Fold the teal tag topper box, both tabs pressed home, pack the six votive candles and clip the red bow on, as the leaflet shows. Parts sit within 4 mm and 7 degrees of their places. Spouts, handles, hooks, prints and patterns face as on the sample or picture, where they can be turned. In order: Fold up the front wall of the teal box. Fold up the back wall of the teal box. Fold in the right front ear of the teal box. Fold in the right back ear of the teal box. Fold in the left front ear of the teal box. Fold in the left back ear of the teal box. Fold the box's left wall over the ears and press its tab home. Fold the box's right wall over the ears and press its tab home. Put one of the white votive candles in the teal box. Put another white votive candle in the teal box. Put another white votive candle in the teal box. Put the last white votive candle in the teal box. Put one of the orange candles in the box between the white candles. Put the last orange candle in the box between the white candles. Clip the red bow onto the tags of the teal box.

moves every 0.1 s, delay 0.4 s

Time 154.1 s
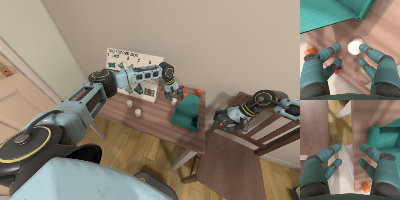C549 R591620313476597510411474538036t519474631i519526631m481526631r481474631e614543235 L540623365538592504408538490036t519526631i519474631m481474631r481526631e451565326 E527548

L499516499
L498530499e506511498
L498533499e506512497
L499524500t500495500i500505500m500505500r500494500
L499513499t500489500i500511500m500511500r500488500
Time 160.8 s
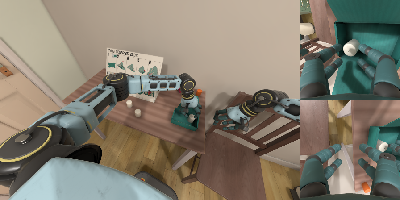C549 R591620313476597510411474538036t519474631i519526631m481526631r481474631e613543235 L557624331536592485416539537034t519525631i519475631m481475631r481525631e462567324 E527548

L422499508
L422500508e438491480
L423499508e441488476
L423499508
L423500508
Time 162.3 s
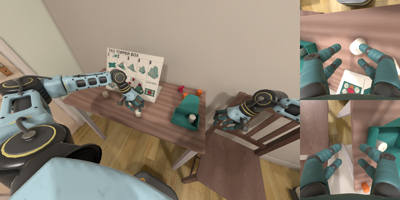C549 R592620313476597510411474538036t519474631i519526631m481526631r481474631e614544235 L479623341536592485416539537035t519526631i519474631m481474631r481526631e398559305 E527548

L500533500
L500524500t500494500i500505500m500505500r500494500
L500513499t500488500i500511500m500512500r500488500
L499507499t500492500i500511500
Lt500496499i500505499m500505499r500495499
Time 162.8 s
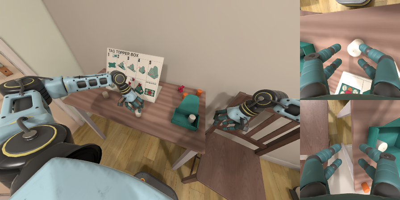C549 R591620313476597510411474538036t519474631i519526631m481526631r481474631e614544235 L478627341536592484416539537035t519526631i519474631m481474631r481526631e398560305 E527548

Lt500495498i500509497m500509497r500493497
L500501499t500493497i500512495m500512495r500490496
Lm500513495r500490496
hold
L500499499m500511496
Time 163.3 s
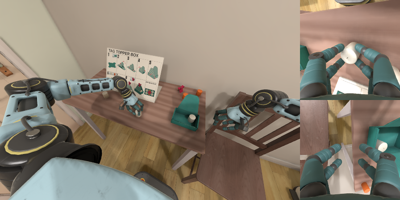C549 R591620313476597510411474538036t519474631i519526631m481526631r481474631e614544235 L478633341536592485416539537020t519517631i519481631m481481632r481517631e399561306 E527548

L500495499
L501488499
L503469498
L508453497
L525454492
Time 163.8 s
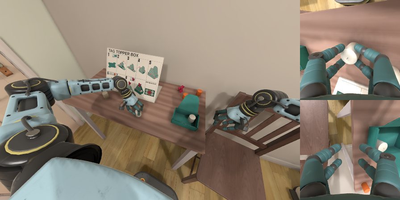C549 R591620313476597510411474538036t519474631i519526631m481526631r481474631e614544235 L478633341536592485416539537017t519516630i519482630m481482630r481516630e399561306 E527548

L544465487e521500520
L560481484e533503529
L567491482
L570497481
L571499480
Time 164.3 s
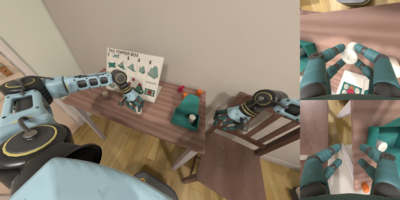C549 R592620313476597510411474538036t519474631i519526631m481526631r481474631e614544235 L481622341536592485416539537017t519516630i519483630m481483630r481516630e399559306 E527548

L571500480
L571500480
L571501480
L572501480e565506515
L572501480e567504510
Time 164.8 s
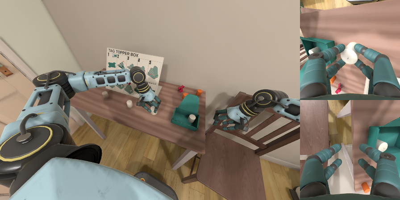C549 R591620313476597510411474538036t519474631i519526631m481526631r481474631e614544235 L506617334535592484416538537017t519516630i519483630m481483630r481516630e415562317 E527548

L571500480e568502505
L571501480e569501500
L567501481
L549500486
L528499492
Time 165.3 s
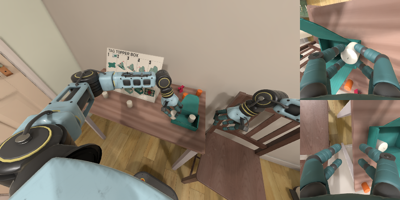C549 R591620313476597510411474538036t519474631i519526631m481526631r481474631e614543235 L537618327535592484416538537017t519516630i519483630m481483630r481516630e445565326 E527548

hold
hold
hold
hold
L500506501
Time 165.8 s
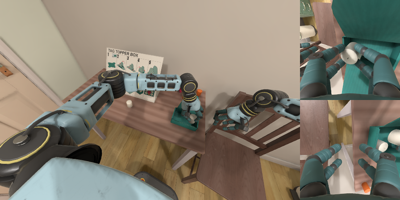C549 R591620313476597510411474538036t519474631i519526631m481526631r481474631e613543235 L558618321535592484416538537017t519516630i519483630m481483630r481516630e462565325 E527548

L500513501
L499520501
L499524500
L499527500
L499527500
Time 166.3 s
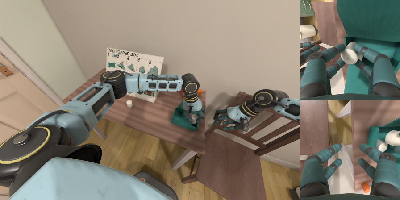C549 R591620313476597510411474538036t519474631i519526631m481526631r481474631e614543235 L558618321535592485416539537017t519516630i519483630m481483630r481516630e462565324 E527548

L499523500
L499518499
L499511499
Lt499496499i501508498m501508498r501493498
Lt500499499i500503499m500503499r500498499
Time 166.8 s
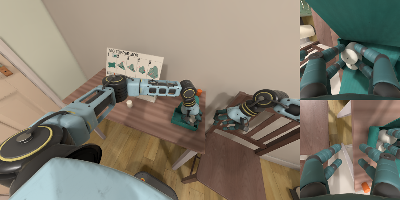C549 R591620313476597510411474538036t519474631i519526631m481526631r481474631e614543235 L559628322535592485416539537017t519516630i519483630m481483630r481516630e463570323 E527548

Lt500501500i500499500m500499500r500501500
Lt500503500i500497500m500497500r500503500
Lt500505500i500496500m500496500r500505500
hold
Li500498499
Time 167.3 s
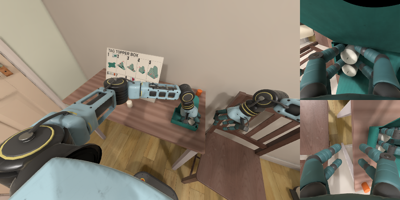C549 R591620313476597510411474538036t519474631i519526631m481526631r481474631e614543235 L559632322536592485416539537018t519516630i519482630m481482630r481516630e463572323 E527548

hold
L499498499i500499500
L499495499i500501500
L499491500
L499487500t500501500i500501500r500501500
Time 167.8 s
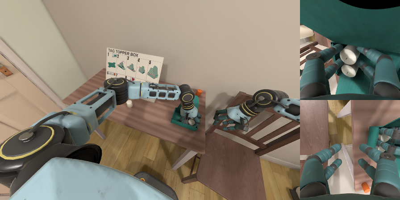C549 R591620313476597510411474538036t519474631i519526631m481526631r481474631e614543235 L559633322535592485416539537027t519521630i519478630m481478631r481522630e463572323 E527548

L499487499500501500500t500507501i500494501m500494500r500507501
L504493496500506500500t500520501i500481501m500481501r500519501
L509500493500511500500t499520501i500480501m500481501r500519501
L511506492500511500500m500485500r500515500
L511508492
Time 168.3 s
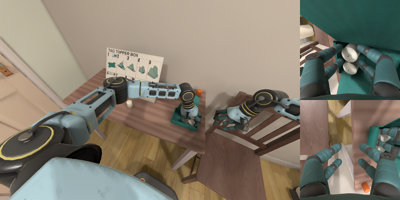C549 R591620313476597510411474538036t519474631i519526631m481526631r481474631e614543235 L559630322536592485416539537028t519522630i519478630m481477631r481522630e463571323 E527548

L509506493e513499496
L507504494e510498497
L506501496i500499500e508499497
L505500496
L504500497
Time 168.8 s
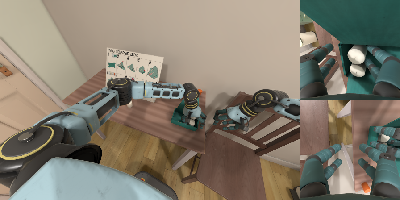C549 R591620313476597510411474538036t519474631i519526631m481526631r481474631e614543235 L562631319533592481420539546068t518543631i519458631m481458631r481542631e467572322 E527548

L500500499
L491497504
L484495509500499500500
L488496517500494500500
L497499523500487500500
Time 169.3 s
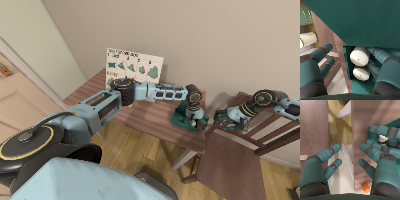C549 R591620313476597510411474538036t519474631i519526631m481526631r481474631e614544235 L565632318533592481420538547069t518543631i519457631m481457631r481543631e470572321 E527548

L506501527500482500500
L510502527500480500500
L511501519500485499500
L510500509
L510500502
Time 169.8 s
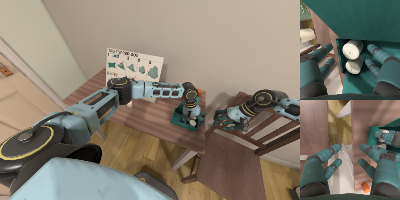C549 R591620313476597510411474538036t519474631i519526631m481526631r481474631e614544235 L562631324535592483417538540069t518543631i519457631m481457631r481543631e467571322 E527548

L509500498
L509500497
L509500496
hold
hold
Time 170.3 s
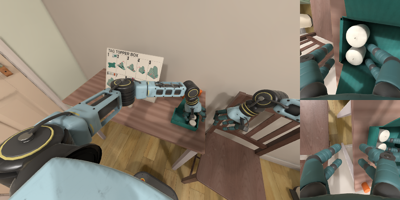C549 R591620313476597510411474538036t519474631i519526631m481526631r481474631e614543235 L566632330537592489412539527069t518543631i519457631m481457631r481543631e471571321 E527548

L497497500
L494493501
L494480501e494489505
L492470501500500501500t500495500i500506500m500506500r500494500e494484506
L476472507501500503500t500489500i500512500m500512500r500488500e481485510
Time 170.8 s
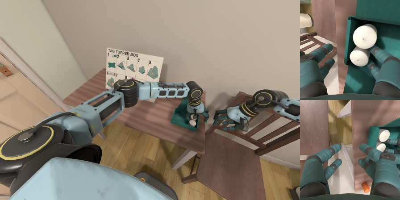C549 R591620313476597510411474538036t519474631i519526631m481526631r481474631e614544235 L569632329537592489412539527069t518543631i519457631m481457631r481543631e474572319 E527548

L456482514502501505500t500489500i500512500m500512500r500488500e466489513
L440492520502502506500t500488500i500512500m500512500r500488500e455492514
L433497523502502507500t500497500i500504500m500504500r500496500e451492512
L430499523502502508500t500494498i500509498m500509498r500491498
L429499523503502508500t500498500i500502500m500502500r500498500
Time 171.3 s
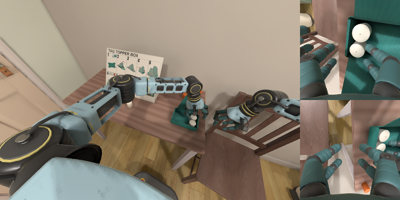C549 R591620313476597510411474538036t519474631i519526631m481526631r481474631e613544235 L565624330536593490411538527056t518536631i519464631m481464631r481536631e471568322 E527548

L429499523503502509500t500495499i500507499m500507499r500493499
L429499523503502509500t500499500i500501500m500501500r500499500
L429500523502501509500t500496499i500507499m500507499r500493499e455492497
L429500523502501509500t500501501i500498501m500498501r500502501e457491495
L429500524502502508500e456490492
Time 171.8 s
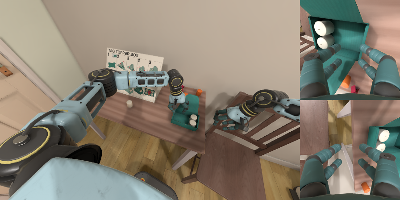C549 R591620313476597510411474538036t519474631i519526631m481526631r481474631e614544235 L539623339528596493409529530037t518527631i519474631m481474630r481526630e451565326 E527548

L429499524503502508500
L429499523503502508500i500498500
L429499523503502509500
L430500523503501509500
L433500522502501508500
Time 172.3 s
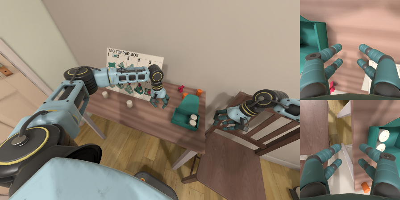C549 R591620313476597510411474538036t519474631i519526631m481526631r481474631e614544235 L511623349517598496407517533034t518526631i519476631m481475631r481525631e432561325 E527548

L451500516502501506500
hold
L488499503
hold
L499499499500500501500
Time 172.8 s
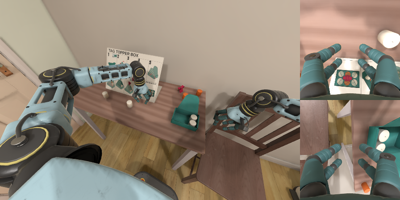C549 R591620313476597510411474538036t519474631i519526631m481526631r481474631e614544235 L484623358507600499407507535036t518526631i519474631m481474631r481526631e417559319 E527548

hold
hold
L479499506501500502500
L458499514502501505500
L440499520503501507500
L433500522503502507500
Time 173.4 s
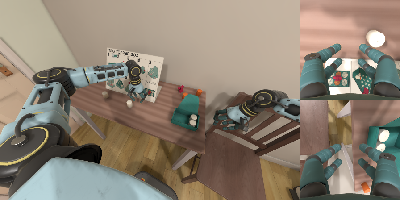C549 R591620313476597510411474538036t519474631i519526631m481526631r481474631e614544235 L479623360504600500407504536036t518526631i519474631m481474631r481526631e414559317 E527548

L431500522503502508500
L431499522503502508500e482493487
L431499522503501508500
L431499523503501508500
L431499522503501508500
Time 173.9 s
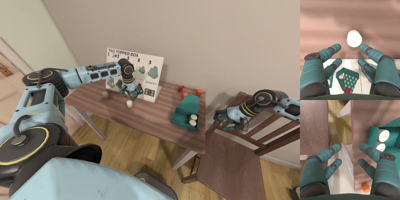C549 R591620313476597510411474538036t519474631i519526631m481526631r481474631e614544235 L464623365499600502407498537036t518526631i519474631m481474631r481526631e408558313 E527548

L430499523503501509500
L430499523503501509500
L434499521503502508500
L452499515503501506500
L473499508502501504500
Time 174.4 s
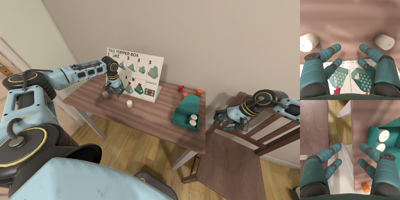C549 R591620313476597510411474538036t519474631i519526631m481526631r481474631e614544235 L437623374489599505408488538036t518526631i519474631m481474631r481526631e401556308 E527548

L489498503
hold
hold
hold
hold
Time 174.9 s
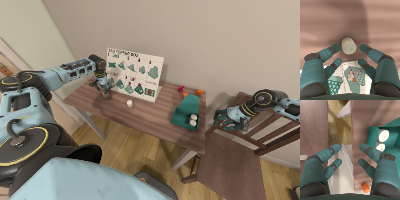C549 R592620313476597510411474538036t519474631i519526631m481526631r481474631e614544235 L414623382480598509411478539036t518526631i519474631m481474631r481526631e399556306 E527548

hold
L502499498
hold
hold
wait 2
L501515499
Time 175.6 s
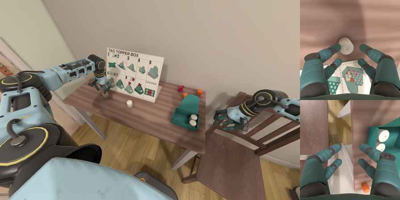C549 R592620313476597510411474538036t519474631i519526631m481526631r481474631e614544235 L413623382479597509411477539036t518526631i519474631m481474631r481526631e399556306 E527548

L502529500
L501532499
L501524499t500493500i500506500m500506500r500494500
L501513499t500496499i500502499m500503499r500497499
L500506498t500495498i500507498m500508498r500492498
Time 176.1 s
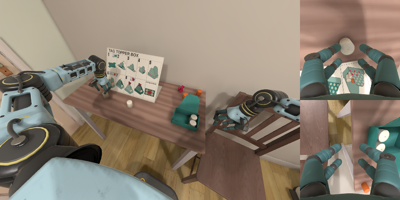C549 R592620313476597510411474538036t519474631i519526631m481526631r481474631e614544235 L414625383479597509411477539036t518526631i519474631m481474631r481526631e399557306 E527548

Lt500495500i500505500m500505500r500495500
Lt500496501i500503501
Lt500497501i500502501m500503501r500497501
L501499499t500501500i500504500m500499500r500496500
Li500505500r500495500
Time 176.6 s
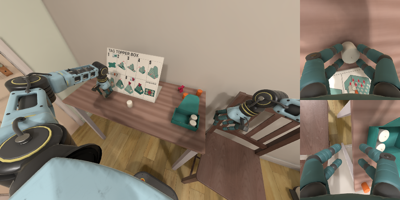C549 R592620313476597510411474538036t519474631i519526631m481526631r481474631e614544235 L414633383479597509411477539026t518521630i519479630m481479630r481521630e401559307 E527548

L501498499t500496499i500503499m500504499r500497499
L500494499t500492498i500507497m500510497r500492497
L501487499t500489497i500512495m500514496r500487495
L503469498i500513495r500487495
L509453496
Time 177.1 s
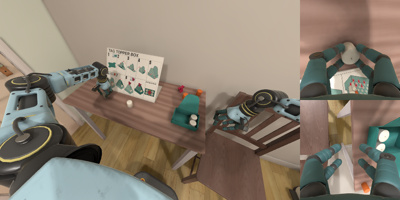C549 R592620313476597510411474538036t519474631i519526631m481526631r481474631e614544235 L414633383479597509411477539021t518520631i519482631m481481631r481517632e401559307 E527548

L525453490t500493497m500512495
L543464484
L557479479e507496508
L566490477e512497512
L569496475e517498516
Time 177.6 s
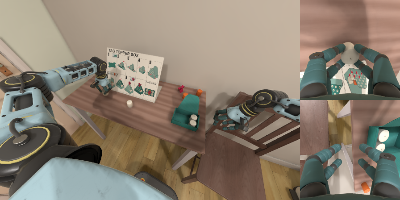C549 R592620313476597510411474538036t519474631i519526631m481526631r481474631e614544235 L415624382479597509411477539016t519516631i519483630m481483631r481515630e400557306 E527548

L570499474
L570500474
L570500474
L571500474
L571500474
